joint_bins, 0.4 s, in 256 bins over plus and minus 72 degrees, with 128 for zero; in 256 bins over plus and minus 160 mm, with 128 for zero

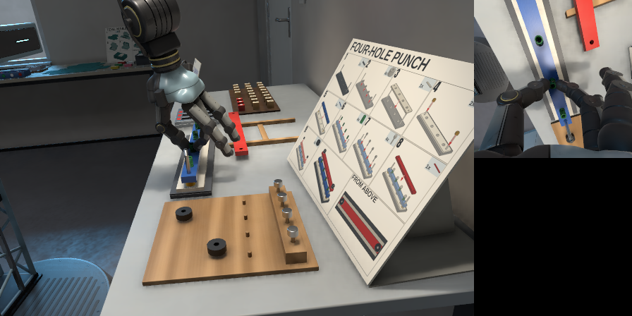R joints 15 44 6 122 35 11 -30, 613 -46 74, 12 16 -98, 96 -28 7, 9, tips 0 -18 175, 30 95 177, 0 14 178, -30 97 176. Torso joints 590. Base. Camera 768 -801 360, -6 91 -40, 100 4 -8

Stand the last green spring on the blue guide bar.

105 128 110 127 122 130 144 0 128 128 128 128 128 128 128 128 128 128 128 128 129 128 128 128
